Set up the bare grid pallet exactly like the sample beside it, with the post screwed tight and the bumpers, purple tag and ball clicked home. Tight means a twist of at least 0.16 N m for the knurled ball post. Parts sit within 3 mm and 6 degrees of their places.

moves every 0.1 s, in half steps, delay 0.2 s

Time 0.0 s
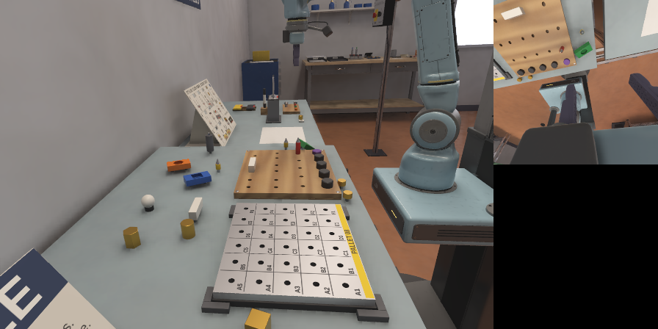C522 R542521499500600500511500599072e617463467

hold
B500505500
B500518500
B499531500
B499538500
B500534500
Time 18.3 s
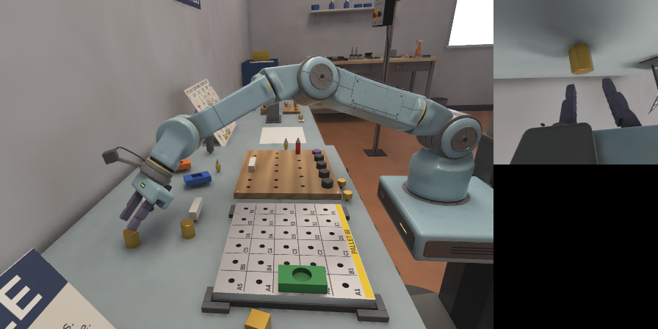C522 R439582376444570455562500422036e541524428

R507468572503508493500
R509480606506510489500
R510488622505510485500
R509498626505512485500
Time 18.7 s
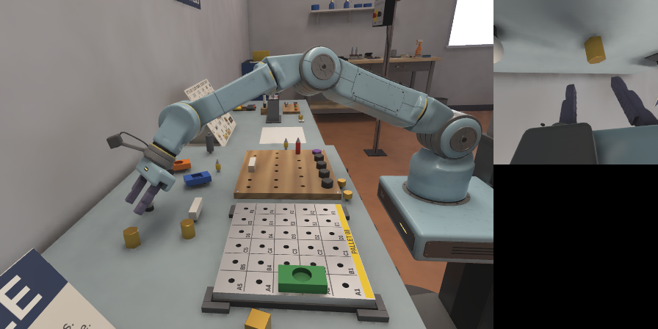C522 R439577388445573459559499419048e543519432

R509502630507514484500e510484557
R511500626508514486500e508490553
R509500628508514486500
R511500626508514486500
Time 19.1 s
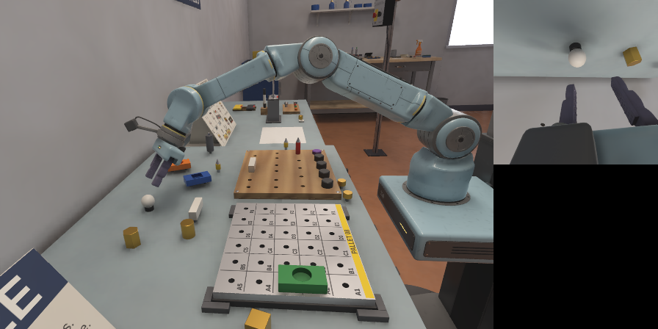C522 R442576416450580468551497414048e545514444

R511500628508514486500
R511502626508514488500
R509504626508516488500
R510506622506514489500
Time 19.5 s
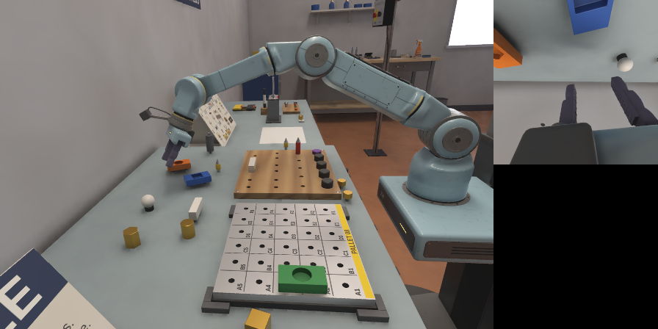C522 R444576444455587478541498409048e547513454

R509522606506512491500
R507538584507510493500
R504536544503506495500
R501526516e497514515
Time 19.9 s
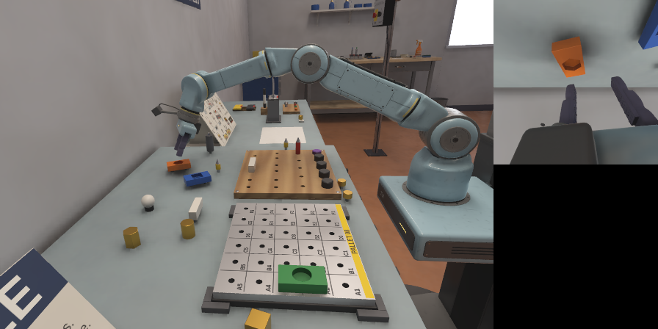C522 R446579469460591486531500405048e546517463

R500512502
hold
hold
hold
